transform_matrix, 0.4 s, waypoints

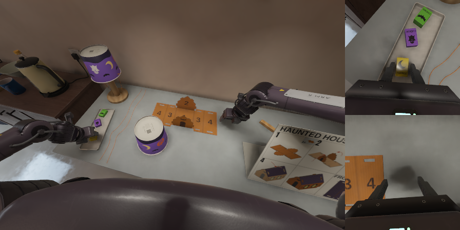R 532 -286 41, 26 -5 -96, -5 -100 4, 80. L 359 485 31, 38 17 -91, 41 -91 0, 40. Base. Camera 127 9 617, 58 6 -81, 10 -99 0
right matrix: 0.965 -0.051 0.258 0.532 -0.040 -0.998 -0.048 -0.286 0.260 0.036 -0.965 0.041; gripper: 0.080
left matrix: 0.829 0.410 0.381 0.359 0.372 -0.912 0.173 0.485 0.419 -0.002 -0.908 0.031; gripper: 0.040
base: 0.000 0.000 0.000

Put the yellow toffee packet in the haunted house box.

right matrix: 0.965 -0.051 0.258 0.531 -0.040 -0.998 -0.048 -0.286 0.260 0.036 -0.965 0.041
left matrix: 0.827 0.408 0.388 0.359 0.369 -0.913 0.173 0.484 0.425 0.000 -0.905 0.023; gripper: 0.036
